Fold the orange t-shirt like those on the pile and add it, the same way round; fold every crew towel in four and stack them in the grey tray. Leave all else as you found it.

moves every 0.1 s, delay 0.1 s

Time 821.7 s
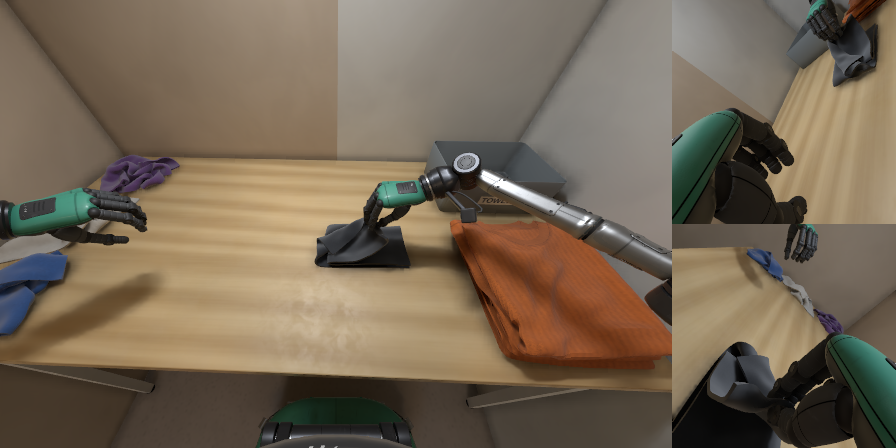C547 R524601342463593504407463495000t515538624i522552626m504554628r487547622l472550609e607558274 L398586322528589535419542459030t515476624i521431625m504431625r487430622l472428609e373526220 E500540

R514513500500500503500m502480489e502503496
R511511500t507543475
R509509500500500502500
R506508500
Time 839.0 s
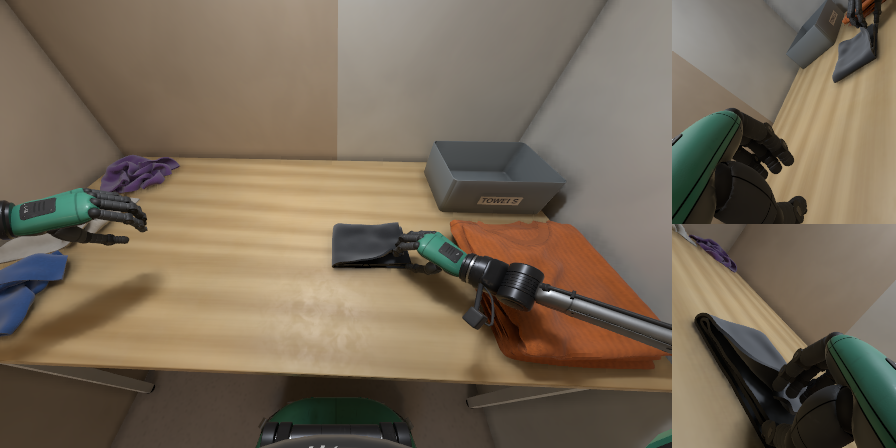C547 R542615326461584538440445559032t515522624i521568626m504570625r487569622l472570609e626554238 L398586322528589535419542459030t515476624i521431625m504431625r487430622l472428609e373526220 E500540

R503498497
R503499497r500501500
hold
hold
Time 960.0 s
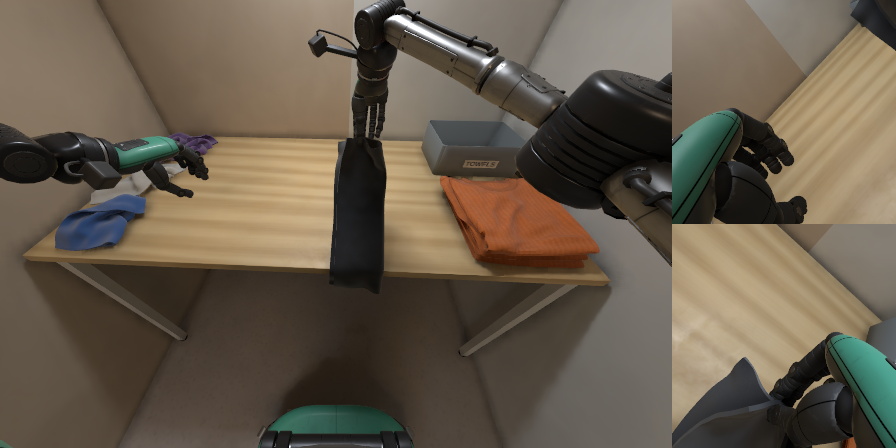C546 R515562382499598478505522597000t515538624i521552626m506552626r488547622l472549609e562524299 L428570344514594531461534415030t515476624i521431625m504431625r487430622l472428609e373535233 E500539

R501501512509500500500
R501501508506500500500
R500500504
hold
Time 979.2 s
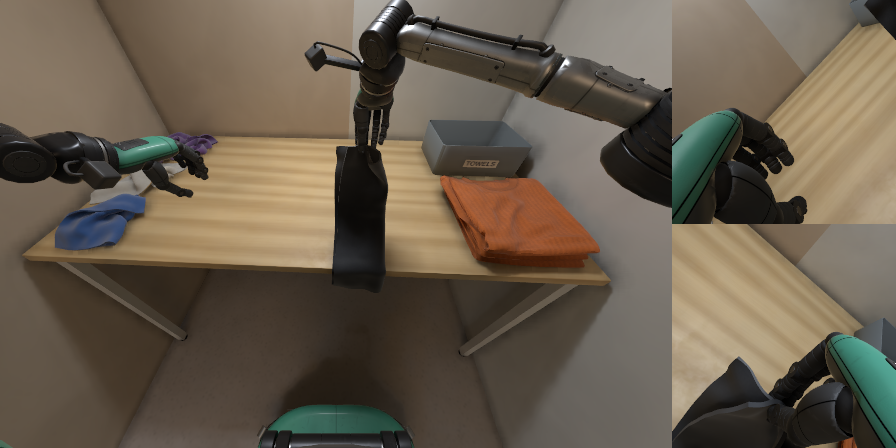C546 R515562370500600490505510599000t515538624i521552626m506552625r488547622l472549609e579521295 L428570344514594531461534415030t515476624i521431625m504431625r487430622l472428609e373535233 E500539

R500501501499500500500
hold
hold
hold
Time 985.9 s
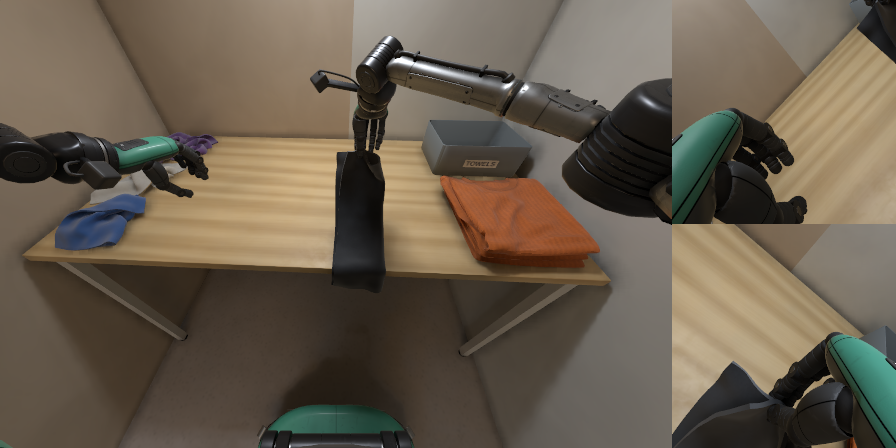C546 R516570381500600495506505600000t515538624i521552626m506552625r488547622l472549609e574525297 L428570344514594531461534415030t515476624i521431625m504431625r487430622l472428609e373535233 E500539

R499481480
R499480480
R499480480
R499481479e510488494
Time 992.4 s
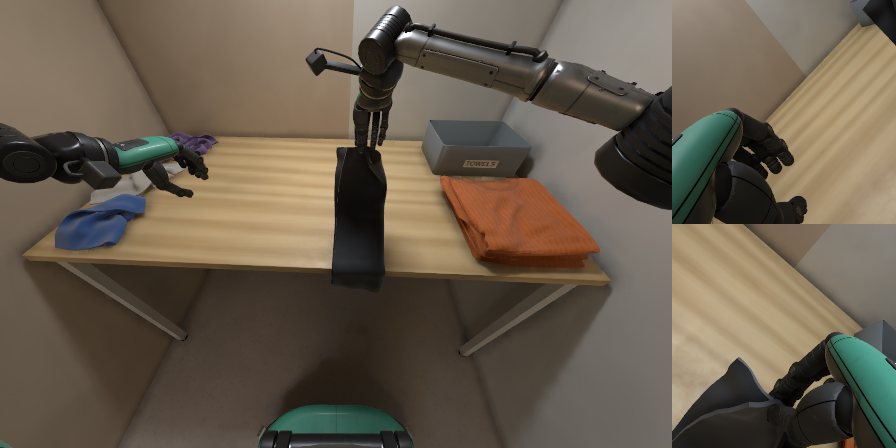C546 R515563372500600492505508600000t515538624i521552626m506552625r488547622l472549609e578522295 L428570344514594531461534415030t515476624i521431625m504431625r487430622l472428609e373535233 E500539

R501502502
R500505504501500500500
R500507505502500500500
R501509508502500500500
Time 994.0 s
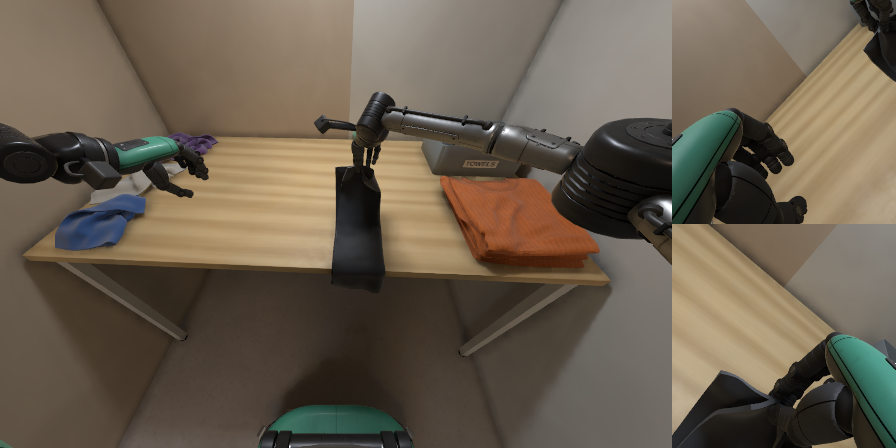C546 R516587389500599514503486599000t515538624i521552626m506552625r488547622l472549609e575533297 L428570344514594531461534415030t515476624i521431625m504431625r487430622l472428609e373535233 E500539

R501520512508500500500e496509501
R501521511508500500500
R500521511508500500500
R500521512508500500500
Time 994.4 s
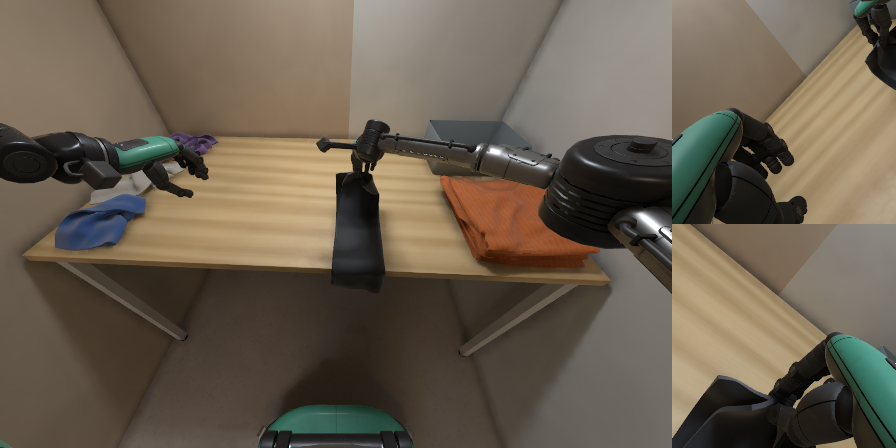C546 R516595395501597524503476597000t515538624i521552626m506552626r488547622l472549609e574537298 L428570344514594531461534415030t515476624i521431625m504431625r487430622l472428609e373535233 E500539

R501518513508500500500
R501514513507500499500
R501510512505500499500
R501506512504501500500
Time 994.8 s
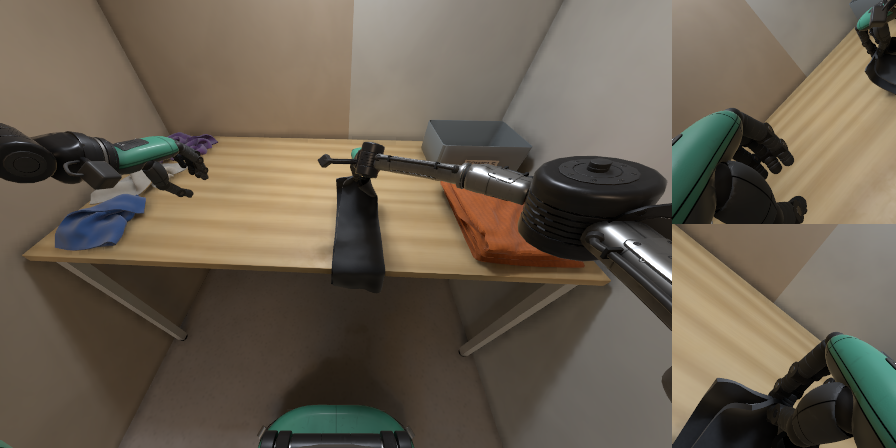C546 R516602400501594533503467594000t515539624i521553626m506552626r488547622l472549609e570543298 L428570344514594531461534415030t515476624i521431625m504431625r487430622l472428609e373535233 E500539

R501504510
R501502507502500500500
R500500505502500500500
hold
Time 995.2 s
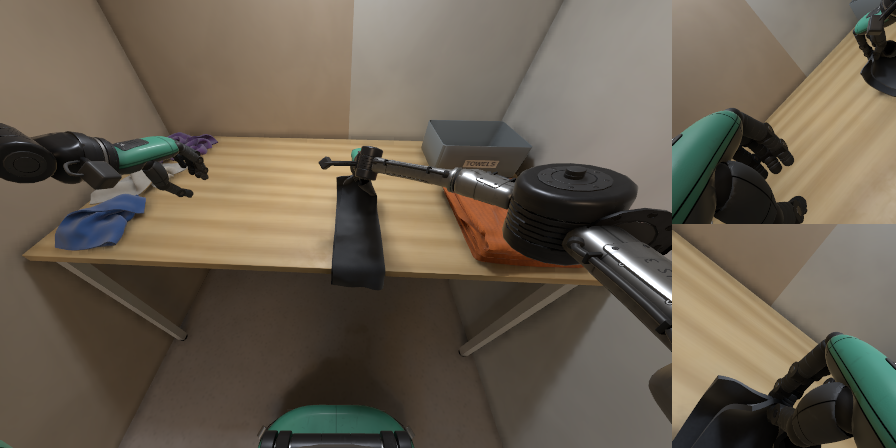C546 R517604404501593536503464593000t515539624i521553626m506552626r488547622l472549609e566546298 L428570344514594531461534415030t515476624i521431625m504431625r487430622l472428609e373535233 E500539

hold
hold
hold
hold
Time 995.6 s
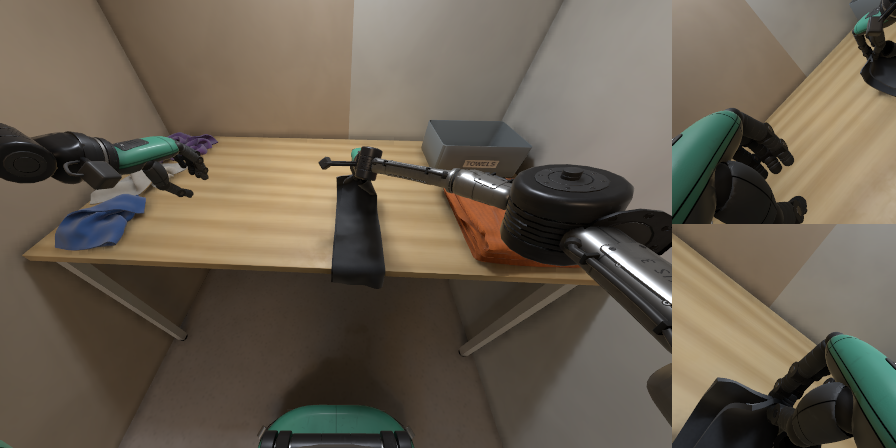C546 R517604405501593537504463593000t515539624i521553626m506552626r488547622l472549609e566546298 L428570344514594531461534415030t515476624i521431625m504431625r487430622l472428609e373535233 E500539

hold
hold
hold
hold
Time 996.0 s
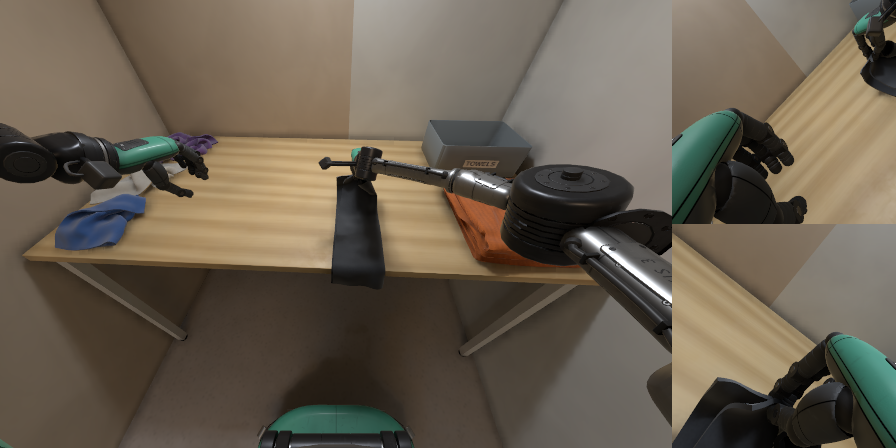C546 R517604405501593537504463593000t515539624i521553626m506552626r488547622l472549609e566546298 L428570344514594531461534415030t515476624i521431625m504431625r487430622l472428609e373535233 E500539

hold
hold
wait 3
R500500501
R500500502
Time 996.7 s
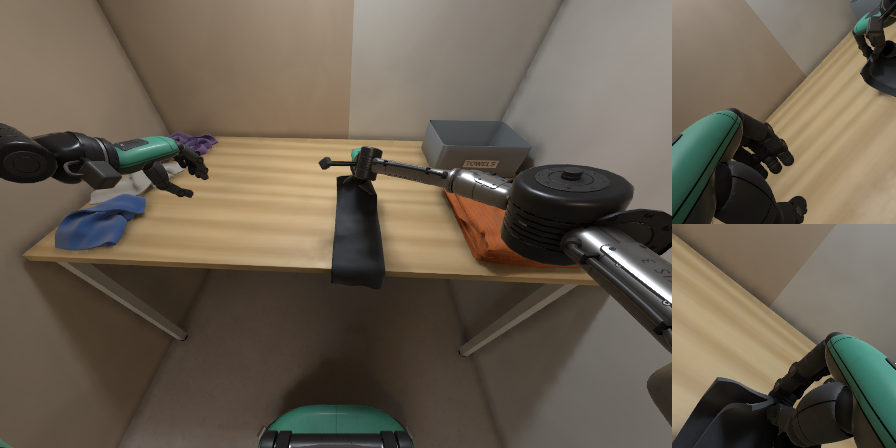C546 R517604405501593537504463593000t515539624i521553626m506552626r488547622l472549609e566546298 L428570344514594531461534415030t515476624i521431625m504431625r487430622l472428609e373535233 E500539

R500500503
R500500504501500500500
R500501504
R501501504501500500500
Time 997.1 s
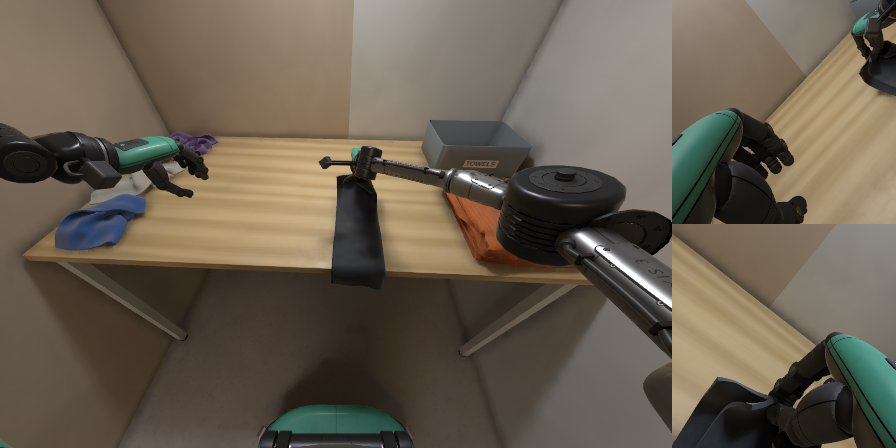C546 R517604406501593538504462592000t515539624i521553626m506552626r488547622l472549609e565546298 L428570344514594531461534415030t515476624i521431625m504431625r487430622l472428609e373535233 E500539

R501500504501500500500
hold
R500500501
hold
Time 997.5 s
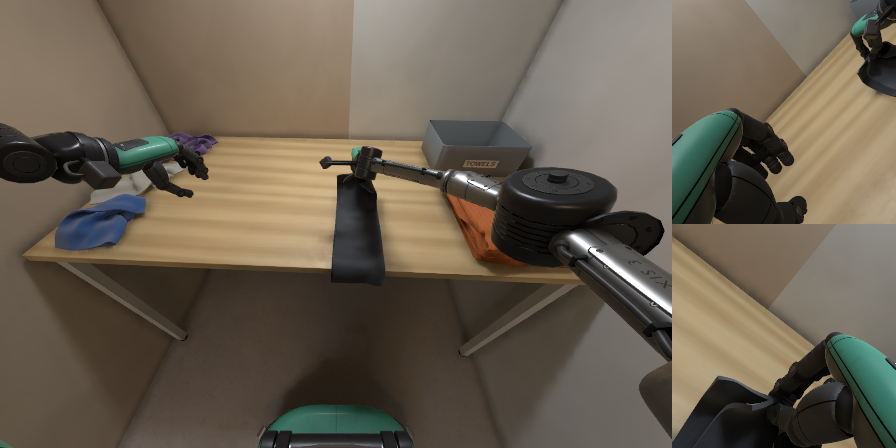C546 R517604407501592539504461592000t515539624i521553626m506552626r488547622l472549609e563547298 L428570344514594531461534415030t515476624i521431625m504431625r487430622l472428609e373535233 E500539

hold
R500499500
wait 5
R500500501
R500500502501500500500
R500500503
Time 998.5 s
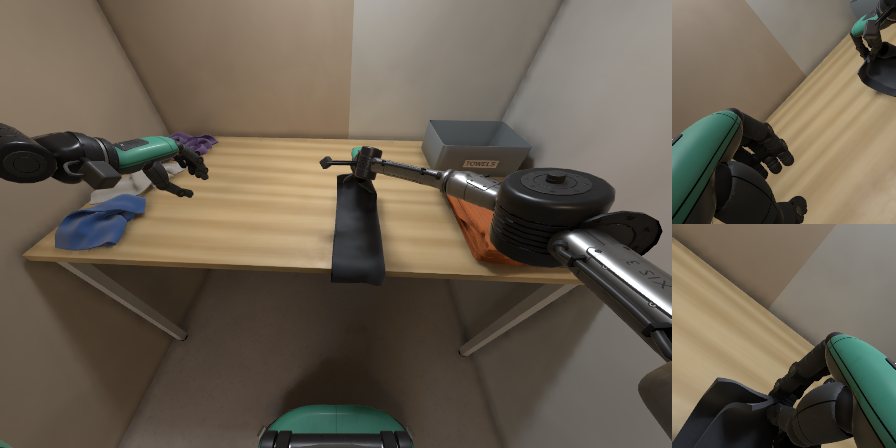C546 R517604408501592539504461592000t515539624i521553626m506552626r488547622l472549609e563547298 L428570344514594531461534415030t515476624i521431625m504431625r487430622l472428609e373535233 E500539

R501500504501500500500
R500500503501500500500
R500500502
R500499502501500500500
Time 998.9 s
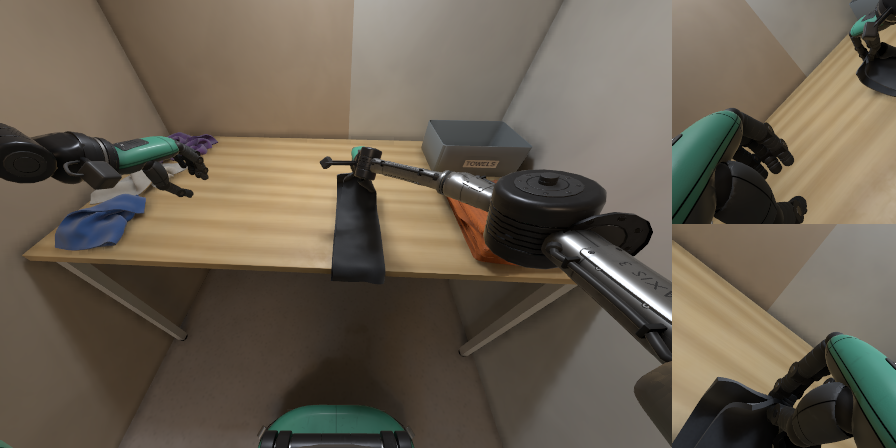C546 R517604409501592540503460592000t515539624i521553626m506552626r488547622l472549609e561548298 L428570344514594531461534415030t515476624i521431625m504431625r487430622l472428609e373535233 E500539

hold
R500500500
hold
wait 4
R500498499
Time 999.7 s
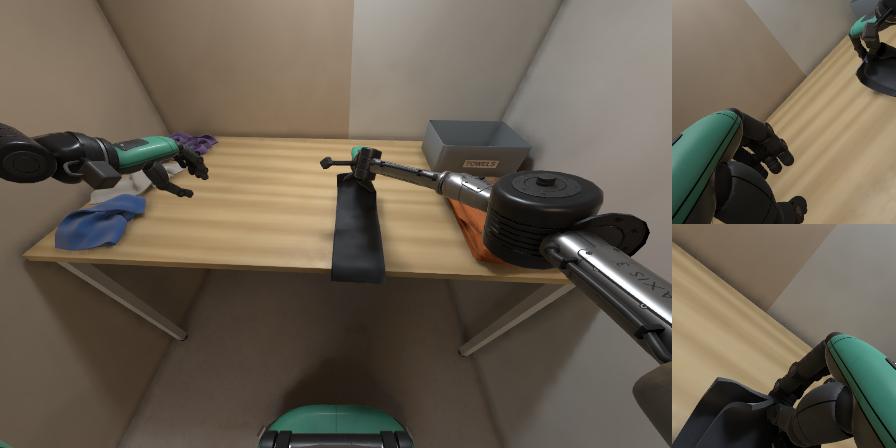C546 R517605410501591541503459591000t515539624i521553626m506552626r488547622l472549609e561548298 L428570344514594531461534415030t515476624i521431625m504431625r487430622l472428609e373535233 E500539

R500497498499500500500
R500495497498500500500
R500493496497500500500
R501490494496500500500e506488502
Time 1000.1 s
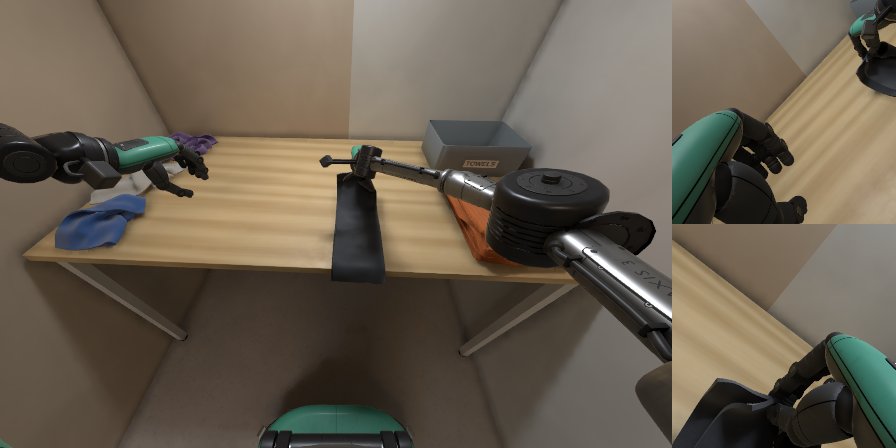C546 R517603409501592539503461592000t515539624i521553626m506552626r488547622l472549609e561547298 L428570344514594531461534415030t515476624i521431625m504431625r487430622l472428609e373535233 E500539

R500488492495500500500e507487502
R500486490493501500500
R499485488492501500500
R500482486491501500500
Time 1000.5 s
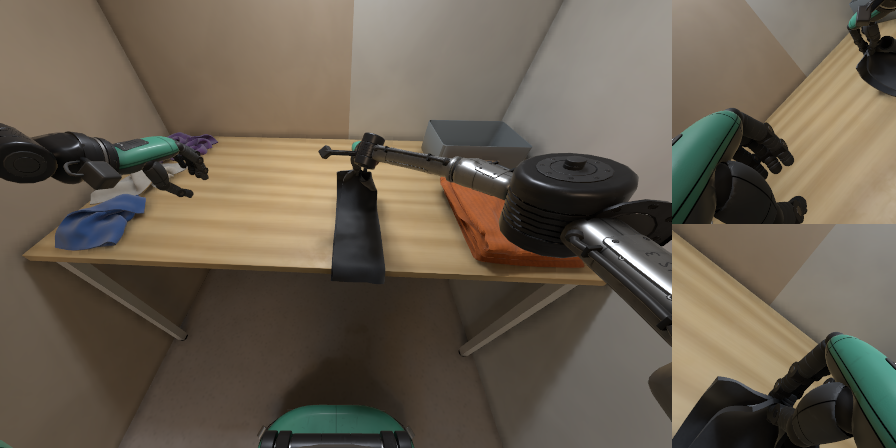C546 R517600406501595533504467594000t515539624i521552626m506552626r488547622l472549609e564543299 L428570344514594531461534415030t515476624i521431625m504431625r487430622l472428609e373535233 E500539

R499482483490500501500
R499481481490500501500
R499481479491500500500
R499481478491500500500
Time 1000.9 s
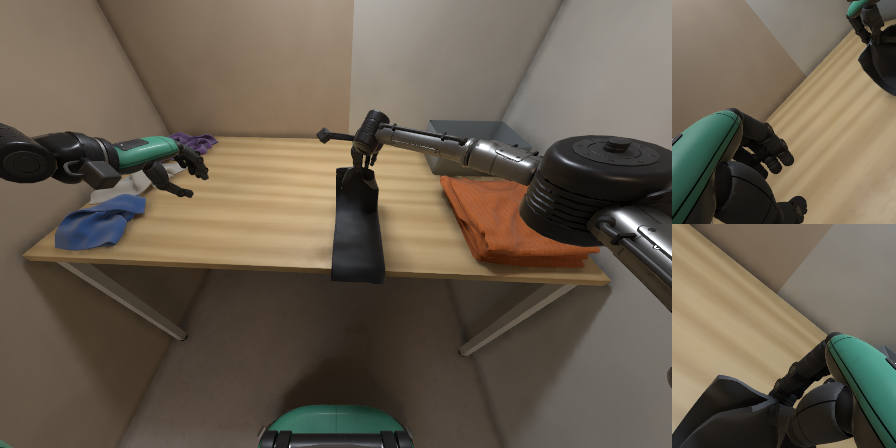C546 R516592397501598519505481598000t515538624i521552626m506552626r488547622l472549609e569538299 L428570344514594531461534415030t515476624i521431625m504431625r487430622l472428609e373535233 E500539

R499482476491500500500
R499485476491500501500e511486498
R499487475492500501500
R499491474
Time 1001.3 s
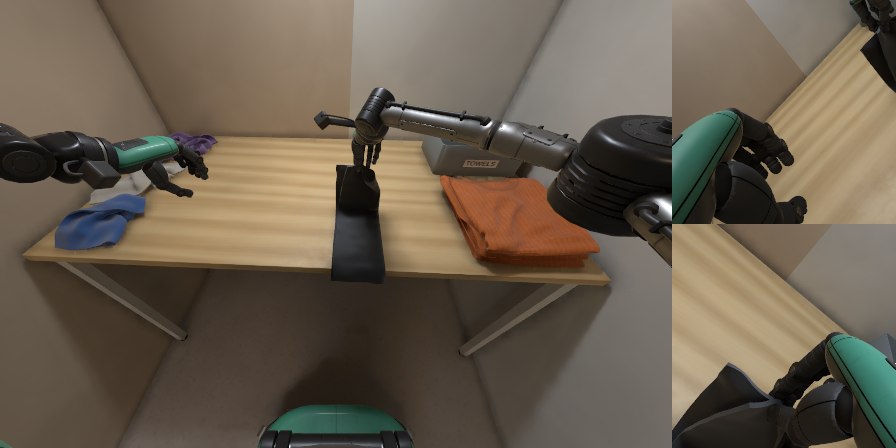C546 R516585387500600507505493600000t515538624i521552626m506552625r488547622l472549609e574532298 L428569344514594531461534415030t515476624i521431625m504431625r487430622l472428609e373534233 E500539

R498493472499500500500
R498495471501500500500
R499496470502500500500
R499497471502500500500
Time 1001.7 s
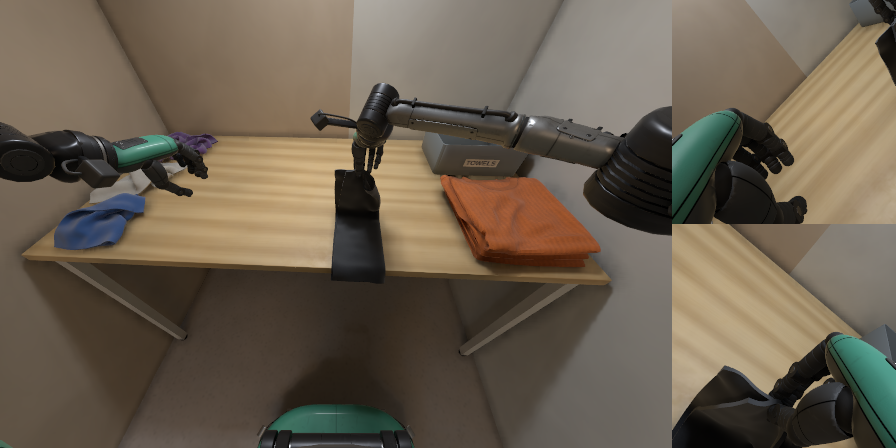C546 R516582376500600507505494600000t515538624i521552626m506552625r488547622l472549609e581529295 L428569344514594531461534415030t515476624i521431625m504431625r487430622l472428609e373534233 E500539

R498498471502500499500e515495493
R498501471505500499500e514496493
R499505471509500499500e516500492
R499510470510500499500e514504493
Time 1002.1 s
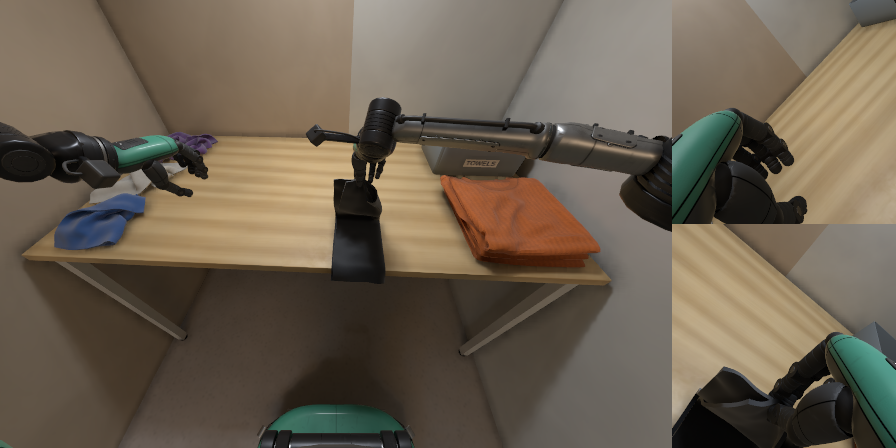C546 R515582364501599513505487599000t515538624i521552626m506552625r488547622l472549609e588528292 L428570344514594531461534415030t515476624i521431625m504431625r487430622l472428609e373535233 E500539

R499513470511500499500e510506495
R498514472511500499500
R498516473511500499500
R498516475511500499500
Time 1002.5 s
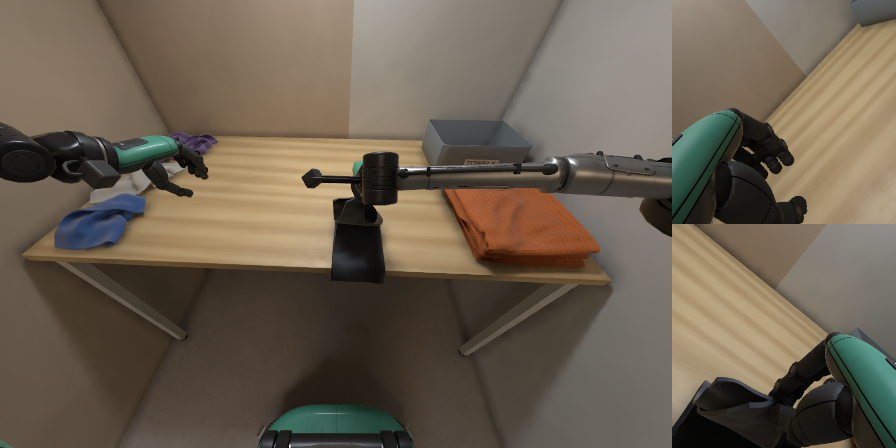C546 R515586354502596527505473596000t515539624i521552626m506552626r488547622l472549609e593530290 L428570344514594531461534415030t515476624i521431625m504431625r487430622l472428609e373534233 E500539

R498516476512500500500
R499516477512500500500
R499517479512500499500e496512502
R499516482511500499500
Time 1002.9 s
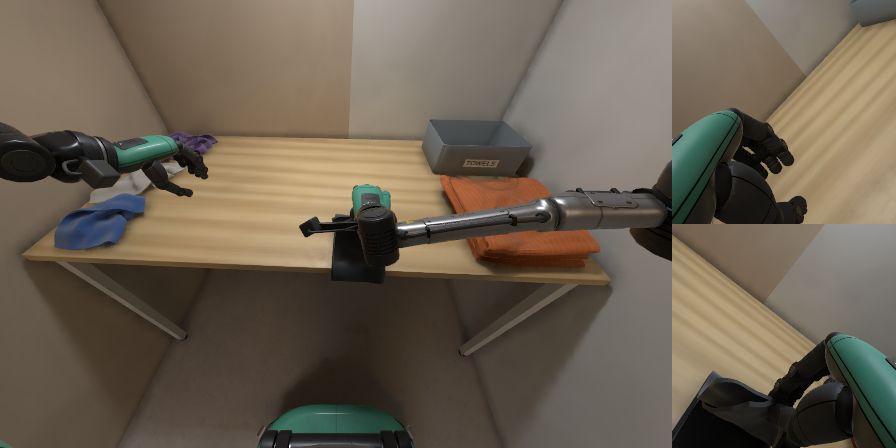C546 R514592345502590543505457590000t515539624i521553626m506552626r488547622l472549609e594536290 L428569344514594531461534415030t515476624i521431625m504431625r487430622l472428609e373534233 E500539

R499515485510500499500i497473486
R499514487508500499500
R499512489507500499500
R500509492505500500500
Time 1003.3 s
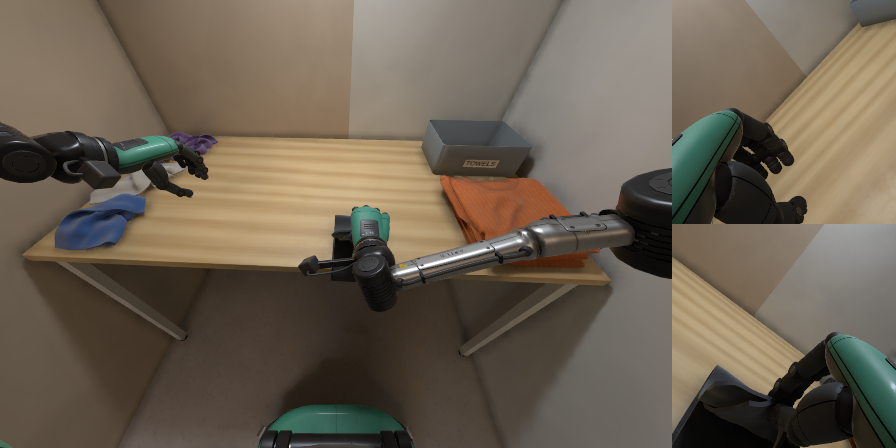C546 R514598339503583556504444583000t516539624i522553626m506552626r488547622l472549609e592542291 L428570344514594531461534415030t515476624i521431625m504431625r487430622l472428609e373534233 E500539

R500507494504500500500
R500505496503500500500
R500503497
R500501499
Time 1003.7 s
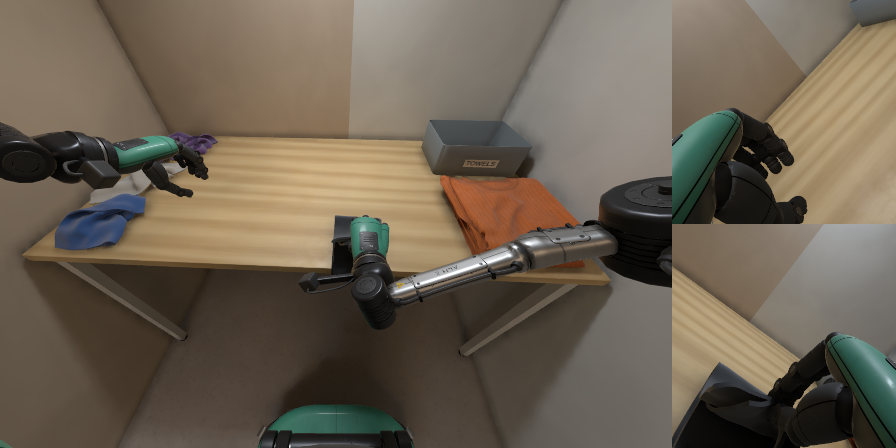C546 R514601336503579561504439579000t516539624i522553626m506552626r488547622l472549609e590545291 L428570344514594531461534415030t515476624i521431625m504431625r487430622l472428609e373534233 E500539

hold
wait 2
R500500499501500499500
R500500498
R501501497501499499500
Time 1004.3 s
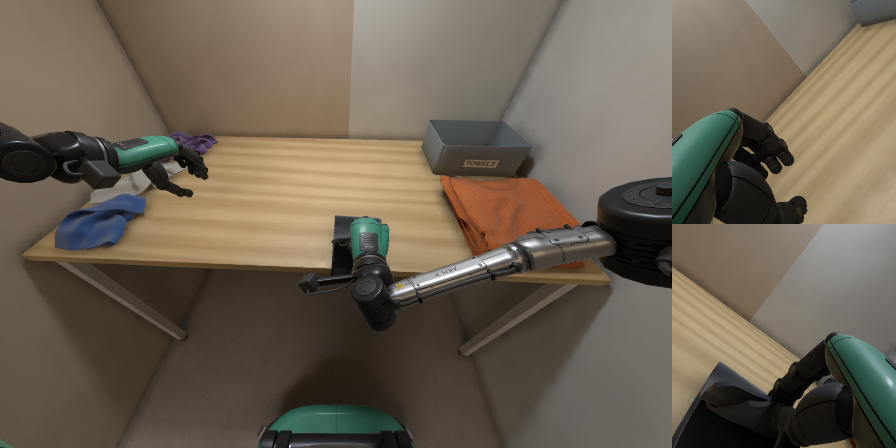C546 R514602336503579561504439579000t516539624i522553626m506552626r488547622l472549609e590545291 L428570344514594531461534415030t515476624i521431625m504431625r487430622l472428609e373534233 E500539

R501502495500498499500e501497500
R502503494500497498500
R502503492501497497500
R503504491501496497500
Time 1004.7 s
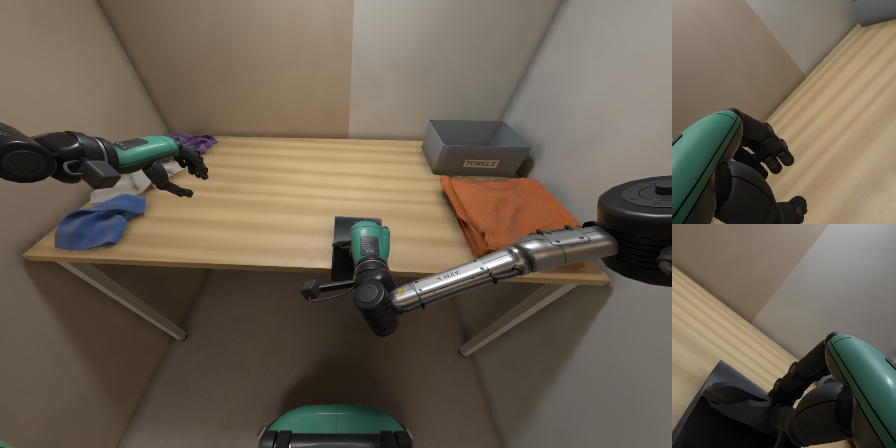C546 R514603334503579562501438579000t516539624i522553626m506552626r488547622l472549609e590545291 L428570344514594531461534415030t515476624i521431625m504431625r487430622l472428609e373534233 E500539

R503505490501496497500
R503506491501496496500
R503507490502496496500
R503507490502496496500
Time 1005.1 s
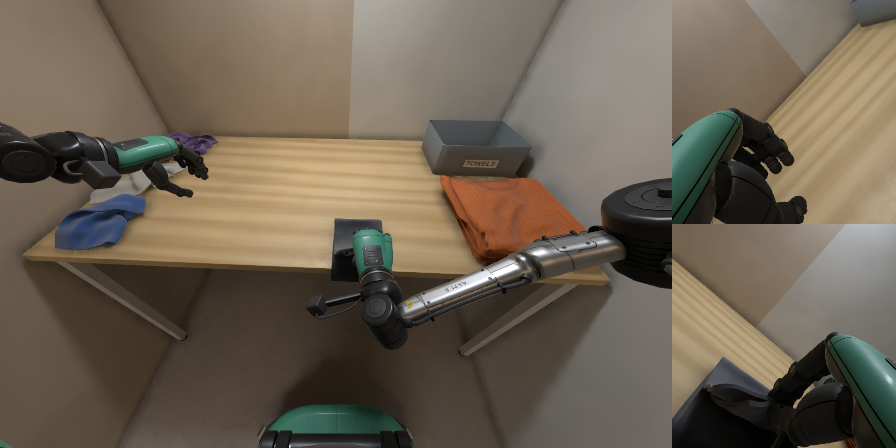C546 R515605330503577563494437577000t516539624i522553626m506552626r488547622l472549609e591545290 L428570344514594531461534415030t515476624i521431625m504431625r487430622l472428609e373534233 E500539

R503508489502496497500
R503509490502496497500e504509496
R502510491502497497500e505513495
R501511493502499498500e502516495
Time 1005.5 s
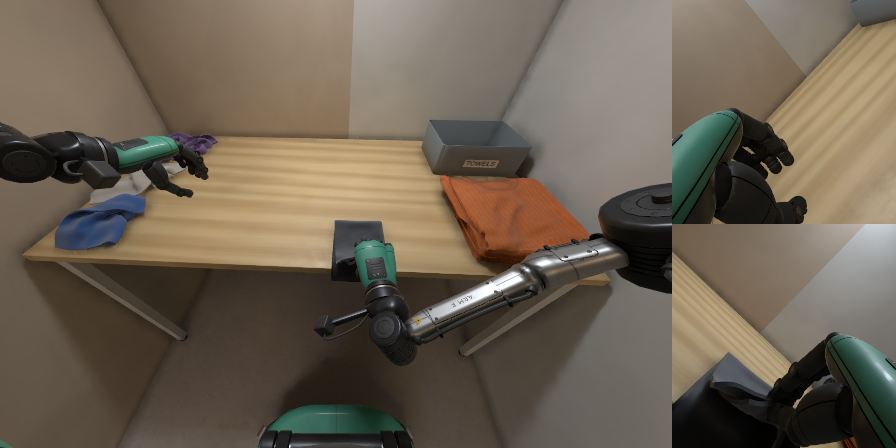C546 R516608326503575566486435575000t516539624i522553626m506552626r488547622l472549609e592547289 L428570344514594531461534415030t515476624i521431625m504431625r487430622l472428609e373534233 E500539

R499512495503500500500e498517496
R498512497504501501500e495519497
R497512497504502502500e494520497
R497510498504502503500e495520495
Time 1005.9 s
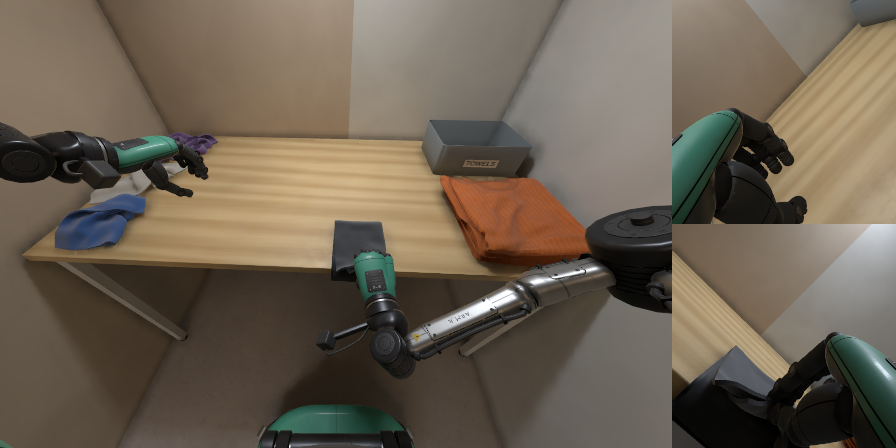C546 R516612324504573568485433573000t516539624i522553626m506552626r488547622l472549609e592554288 L428569344514594531461534415030t515476624i521431625m504431625r487430622l472428609e373535233 E500539

R497508499504503503500e495518495
R498507499503503503500e496517495
R498505499503503503500e497515495
R499503500503502502500e499513494
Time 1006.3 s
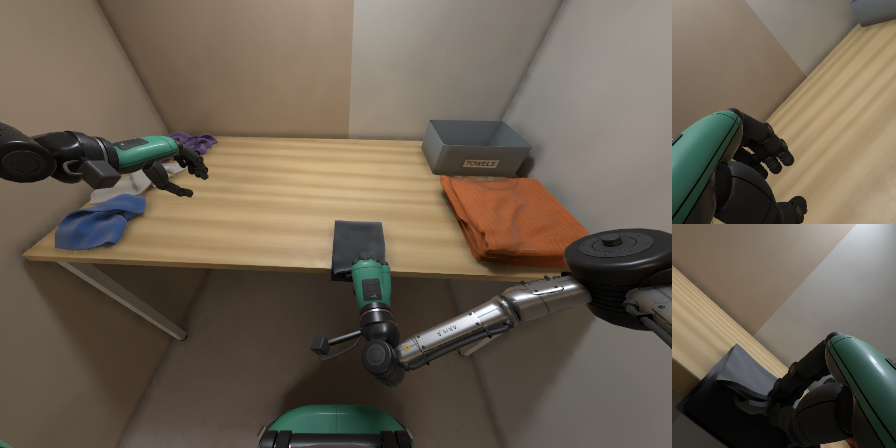C546 R515616324504569572491428569000t516539624i522553626m506552626r488547622l472549609e590561286 L428570344514594531461534415030t515476624i521431625m504431625r487430622l472428609e373534233 E500539

R499502500502502502500
R500502500e502509494
Re503508494
hold
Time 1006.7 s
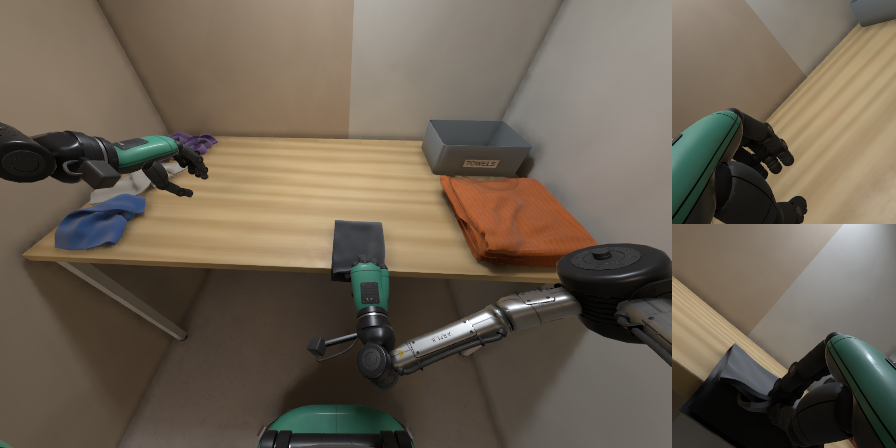C546 R515617324504567574495426567000t516539624i522553626m506552626r488547622l472549609e590566284 L428570344514594531461534415030t515476624i521431625m504431625r487430622l472428609e373534233 E500539

R500500500501500500500
hold
hold
R500500498500501501500
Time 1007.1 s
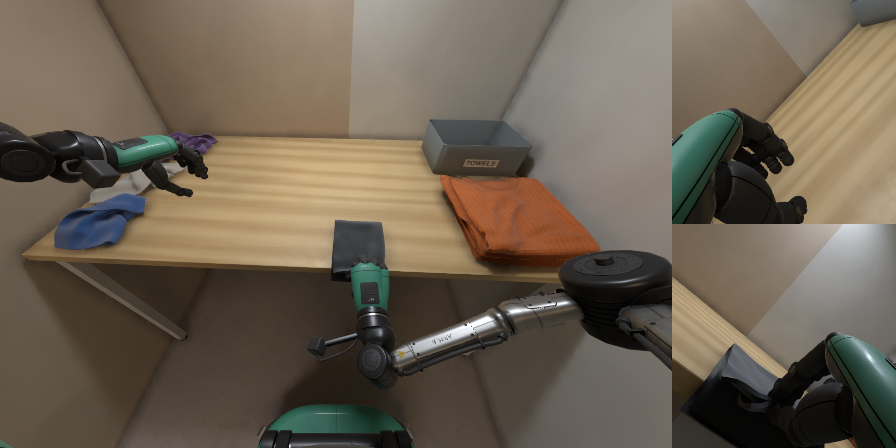C546 R515617324504567574495426567000t516539624i522553626m506552626r488547622l472549609e590567283 L428569344514594531461534415030t515476624i521431625m504431625r487430622l472428609e373534233 E500539

R499501497501501501500e500508494
R498502496502502502500e500512492
R498502495502502502500e499513492
R498502494502502502500e499512493
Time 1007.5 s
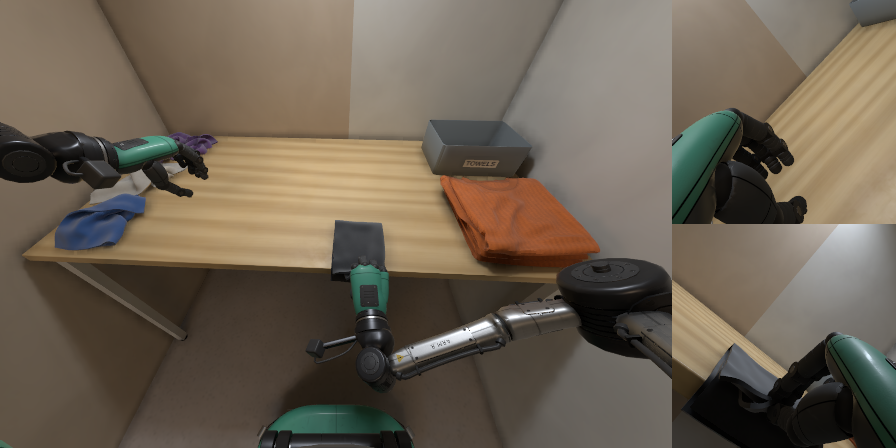C546 R514618323504566575497425566000t516539624i522553626m506552626r488547622l472549609e590570281 L428570344514594531461534415030t515476624i521431625m504431625r487430622l472428609e373534233 E500539

R499502496502501502500e500510493
hold
hold
R500499500
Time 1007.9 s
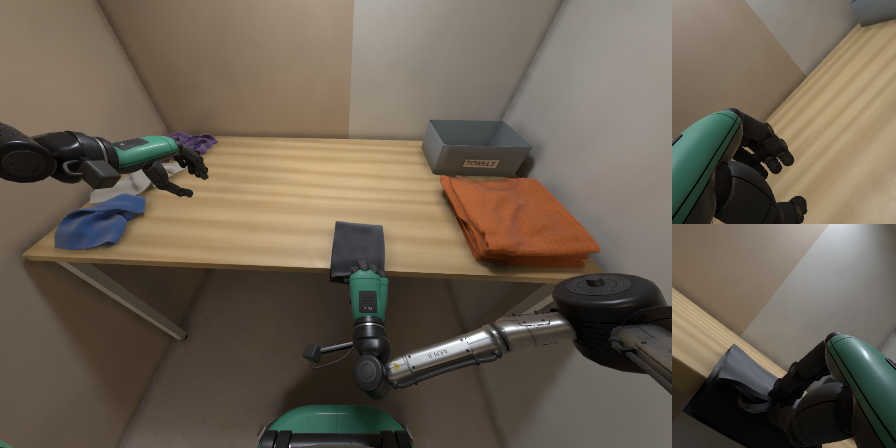C546 R514618321504564576500424565000t516539624i522553626m506553626r488547622l472549609e590573278 L428570344514594531461534415030t515476624i521431625m504431625r487430622l472428609e373534233 E500539

hold
hold
Rt509542475
Rt514541475
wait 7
R500500499500502501500t500500499i499501498m497506499r500508500l500511501
R501499498500503503500t498489500i498514498m497514499r500513500l500514500e501508493
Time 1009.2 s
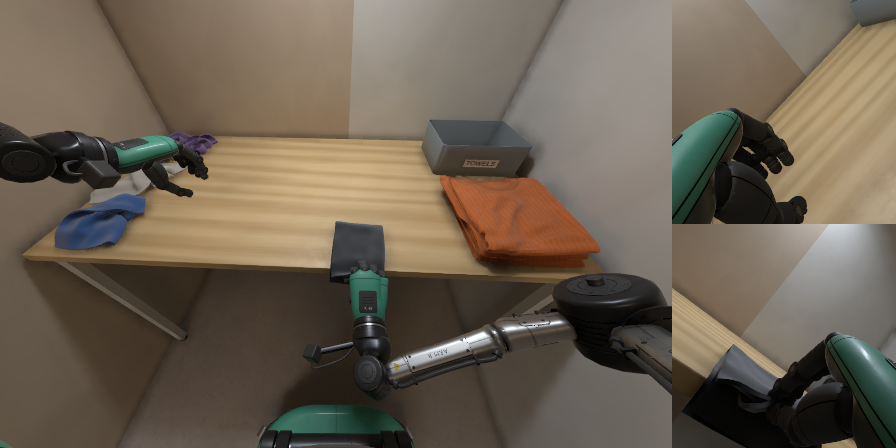C546 R514618321504564576500423564000t516539624i522553626m507552626r488547622l472549609e590573278 L428570344514594531461534415030t515476624i521431625m504431625r487430622l472428609e373534233 E500539

R501499497t498481499i498522497m495520498r500521500l500517500
R501498496t498474499i498528496m497520499r500522500l500518499e504506492
R501498496501500500500t500480500i500519500m500517500r500521500l500516500
R501498495t501485501i501513502m502515501r500514500l500520500
